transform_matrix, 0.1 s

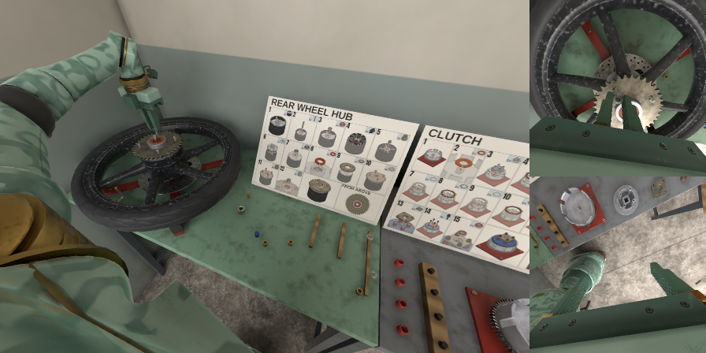R 314 -476 341, 1 1 -100, 1 -100 -1, 110. L 417 674 188, 0 0 -100, 21 -98 0, 17. Base. Head 35 45. Camera 151 47 530, 58 41 -71, 57 -82 0
right matrix: 1.000 0.007 0.009 0.314 0.007 -1.000 0.006 -0.476 0.009 -0.005 -1.000 0.341; gripper: 0.110
left matrix: 0.977 0.214 -0.005 0.417 0.214 -0.977 -0.005 0.674 -0.006 0.004 -1.000 0.188; gripper: 0.017
base: 0.000 0.000 0.000
head: 0.610 0.785

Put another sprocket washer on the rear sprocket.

right matrix: 1.000 0.007 0.009 0.313 0.007 -1.000 0.006 -0.477 0.009 -0.006 -1.000 0.341
left matrix: 0.977 0.213 -0.004 0.418 0.213 -0.977 0.004 0.679 -0.003 -0.004 -1.000 0.181; gripper: 0.009
head: 0.607 0.786
